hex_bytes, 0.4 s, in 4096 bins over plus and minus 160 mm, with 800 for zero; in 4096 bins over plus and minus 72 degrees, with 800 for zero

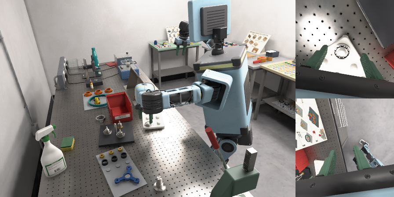R 224 468 1627, -16 98 10, 94 12 32, 41. L -53 757 1175, -1 100 0, -74 -1 67, 79. Base. Camera 833, -2 46 89, 100 5 0

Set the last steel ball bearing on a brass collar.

8008008008008008009FC7597CC8097FB7FB779484800800800
